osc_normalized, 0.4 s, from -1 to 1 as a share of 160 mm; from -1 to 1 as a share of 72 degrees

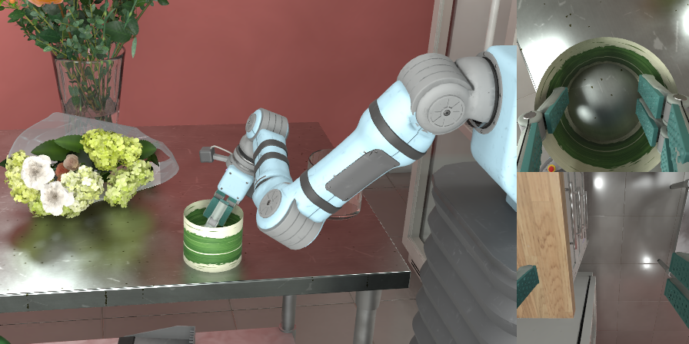R 521 -387 226, 0 0 -100, 0 100 0, 120. L 379 478 74, 16 40 -90, 93 -37 0, 71. Camera -1038 674 869, 89 -18 -43, -17 -98 5

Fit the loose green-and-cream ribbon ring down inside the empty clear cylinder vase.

[0.000, 0.000, 0.000, 0.000, 0.000, 0.000, -1.00, 0.005, -0.002, 0.050, 0.000, 0.000, 0.000, -0.27]
